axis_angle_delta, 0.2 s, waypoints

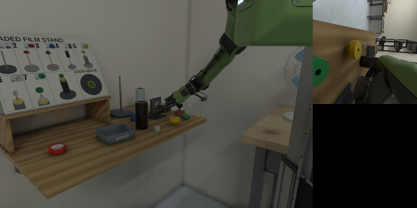R 261 -629 967, 74 -34 -58, 41 91 0, 34, tips 15 13 124, 15 80 125, 7 44 69, -10 40 61. Base. Camera 288 453 1257, 2 -97 -25, -100 -2 0

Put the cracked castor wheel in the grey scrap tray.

position: -0.4 0.4 0.1; rotation: 0.02 0.00 1.00 1.3; gripper: 1.9; thumb: 0.1 1.4 -0.2; index: 0.1 -1.4 -0.2; middle: 0.0 0.0 -0.2; ring: 0.0 0.0 -0.2
base: 0.0 0.0 0.0
